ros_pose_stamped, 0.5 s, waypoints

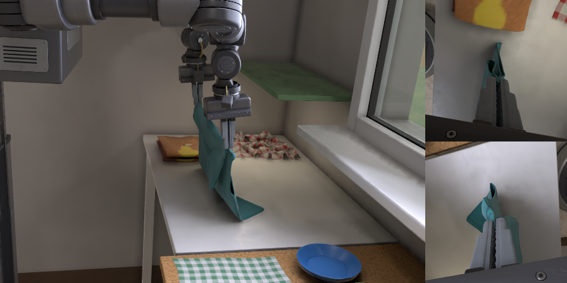R 530 -120 980, 12 1 -99, -99 -9 -12, 3. L 490 281 980, 12 1 -99, 99 9 12, 3. Base. Camera 316 -1285 1386, 14 94 -32, 99 -12 8
right_pose: {position: {x: 0.5299, y: -0.1205, z: 0.9800}, orientation: {x: -0.738, y: 0.672, z: -0.042, w: 0.045}}
right_gripper: {position: 0.0029}
left_pose: {position: {x: 0.4899, y: 0.2811, z: 0.9800}, orientation: {x: 0.673, y: 0.737, z: 0.044, w: 0.041}}
left_gripper: {position: 0.0033}
base: {forward: 0.0000, left: 0.0000, turn_left: 0.000}

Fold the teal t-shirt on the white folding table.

right_pose: {position: {x: 0.4991, y: -0.1271, z: 1.0450}, orientation: {x: -0.737, y: 0.671, z: -0.052, w: 0.055}}
right_gripper: {position: 0.0005}
left_pose: {position: {x: 0.4585, y: 0.2753, z: 1.0449}, orientation: {x: 0.673, y: 0.736, z: 0.052, w: 0.052}}
left_gripper: {position: 0.0009}
